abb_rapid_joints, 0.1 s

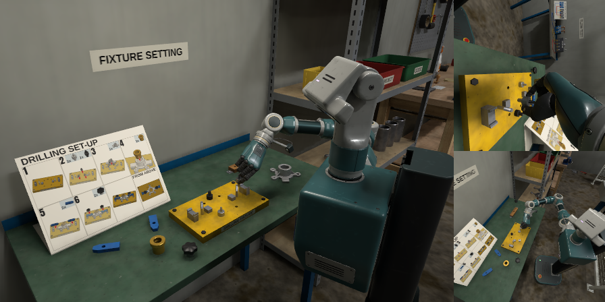R joints 57 86 -53 120 127 -61 -102, 425 -210 117, 53 24 -81, -43 90 -1, 9, tips 15 30 124, 16 63 125, 7 45 63, -10 43 55, -22 42 51. Torso joints 620. Base. Camera -58 656 678, 48 -77 -42, -85 -53 0
MoveAbsJ [57.1,85.9,-52.6,120.5,126.8,-60.8,-102.1], vmax, fine, tool0;
g_MoveTo 8.5;
Set_thumb [15.5,30.4,124.0];
Set_index [16.3,63.1,125.3];
Set_middle [6.6,44.7,62.5];
Set_ring [-10.0,43.2,55.5];
Set_little [-21.8,41.7,50.9];
Set_torso [619.7];
Set_base [0.0,0.0,0.0];

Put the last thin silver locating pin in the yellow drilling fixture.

MoveAbsJ [55.9,82.6,-56.3,122.3,124.5,-59.0,-105.3], vmax, fine, tool0;
g_MoveTo 0.0;
Set_thumb [17.2,45.9,118.7];
Set_index [18.4,45.5,118.9];
Set_middle [6.6,44.8,62.5];
Set_ring [-10.2,43.5,55.2];
Set_little [-21.2,41.0,51.0];
Set_base [0.0,-0.1,0.0];
